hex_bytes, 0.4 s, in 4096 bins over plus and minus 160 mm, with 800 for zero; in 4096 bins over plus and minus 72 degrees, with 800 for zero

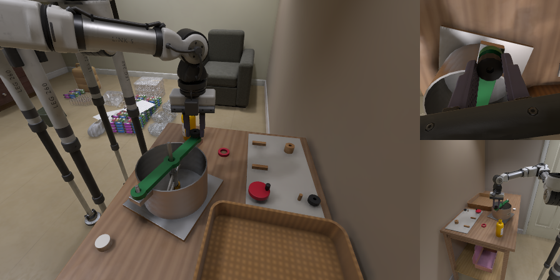R -42 313 468, 0 100 0, 100 0 -4, 28. Base. Camera 463, 0 59 81, 100 0 0

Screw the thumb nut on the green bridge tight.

80080180480B7FDC349B0800800800
